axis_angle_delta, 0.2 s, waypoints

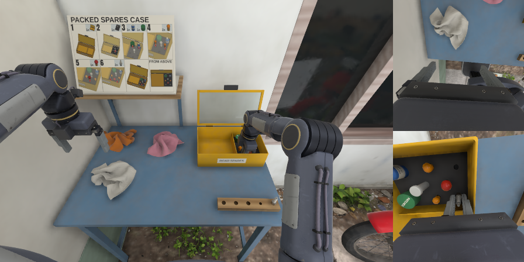R 600 -237 63, 0 0 -100, -100 -1 0, 15. L 411 344 313, 0 0 -100, 1 -100 0, 110. Base. Head 0 41. Camera 57 0 696, 75 0 -66, 0 -100 0

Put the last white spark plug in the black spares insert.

right position: 0.0 0.0 1.7; gripper: 2.4
left position: 0.0 0.0 0.0
base: 0.0 0.0 0.0
